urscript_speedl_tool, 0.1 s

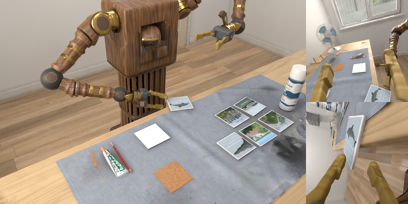R 44 727 1018, 94 31 16, -30 95 -5, 45. L 229 428 1040, -76 7 -65, -65 -2 76, 100. Camera 731, 0 58 81, 100 0 0

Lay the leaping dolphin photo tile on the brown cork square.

speedl(in_tool([-0.004, -0.033, 0.057, 0.00, 0.00, 0.00]), a=5) # right
rq_move(140) # right
speedl(in_tool([0.000, 0.000, 0.000, 0.00, 0.00, 0.00]), a=5) # left
rq_move(0) # left
